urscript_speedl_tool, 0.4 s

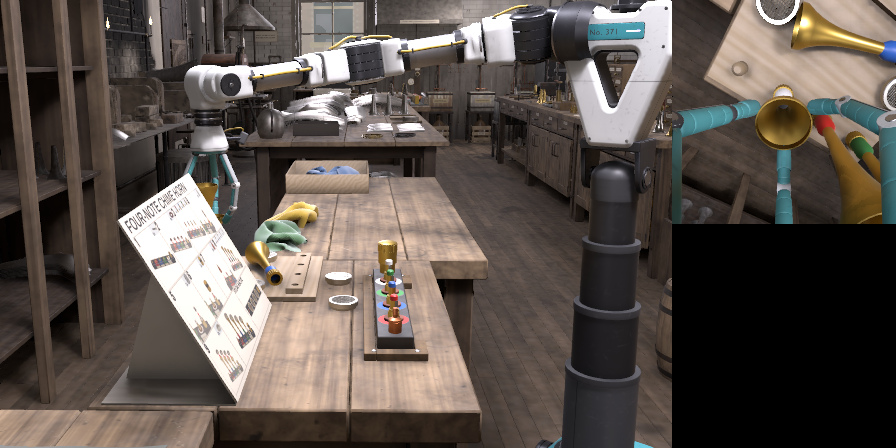R -275 339 1605, 0 100 0, 3 0 -100, 53, tips 0 -33 200, 29 16 200, -28 16 200. Base. Camera 471, 0 22 98, 100 1 0

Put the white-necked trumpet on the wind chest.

speedl(in_tool([0.000, 0.000, 0.000, 0.00, 0.00, 0.00]), a=5)
rq_move(204)
set_thumb([0.000, 0.044, -0.015])
set_index([-0.060, -0.033, -0.023])
set_middle([0.060, -0.035, -0.023])
set_base([0.000, 0.000, 0.000])
